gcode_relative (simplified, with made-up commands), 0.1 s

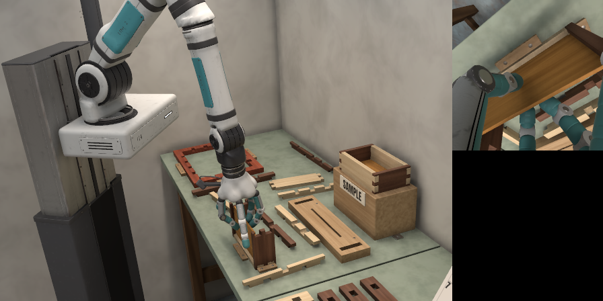R 427 -35 92, 7 6 -100, 79 60 9, 26, tips 0 -22 146, 104 -34 137, 12 17 147, -12 17 147, -104 -34 136. Camera 805 -1127 787, -32 86 -39, 95 31 -10

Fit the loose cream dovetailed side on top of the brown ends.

G91 G1 X0.4 Y4.8 Z17.0 A0.0 B0.2 C-1.3 S46.2
M100 (thumb) 0.0 -3.3 0.1
M100 (index) 1.9 -0.6 -1.6
M100 (middle) 1.9 2.4 0.0
M100 (ring) -2.3 2.5 0.0
